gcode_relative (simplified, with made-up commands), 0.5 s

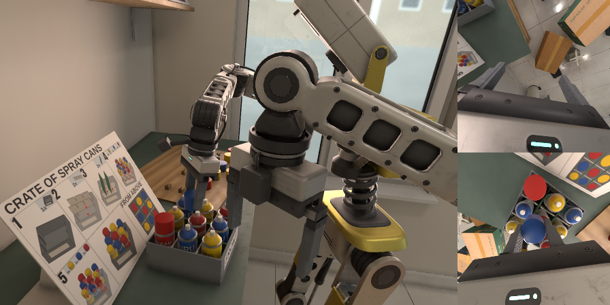R 467 75 179, 13 5 -99, 36 -93 0, 42. L 386 395 308, 0 0 -100, -57 82 0, 110. Base. Camera 496 709 566, -15 -91 -38, -99 14 6

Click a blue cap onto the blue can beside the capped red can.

T1 G91 G1 X11.0 Y30.1 Z-13.1 A0.1 B0.0 C0.5 S30.8
